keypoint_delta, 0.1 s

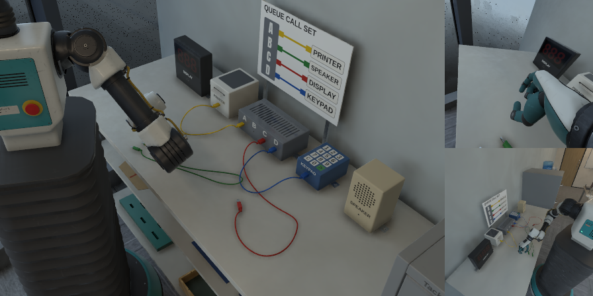R -288 1037 1389, -31 92 24, 11 -21 97, 13, tips 17 27 106, 17 67 107, 6 44 74, -10 41 66, -21 39 59. Base. Camera 1119, 0 65 76, 100 0 0

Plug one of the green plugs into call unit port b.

R497498499494500494497499503t499499500i500500500m500500500r500500499l500500500 B500500500
